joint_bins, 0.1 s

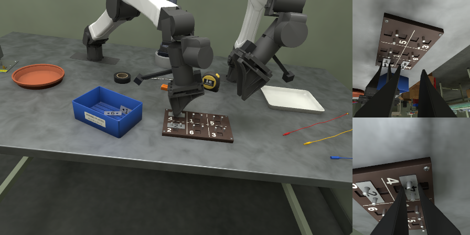R joints 49 55 45 65 80 -45, 406 90 825, 4 31 -95, -99 -8 -6, 19. L joints -3 4 103 58 60 -77, 405 272 916, 25 -49 -84, 96 26 13, 28. Camera 1008 119 1228, -82 -3 -58, -12 99 11

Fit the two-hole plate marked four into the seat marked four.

128 128 128 128 128 128 47 128 128 128 128 128 128 94
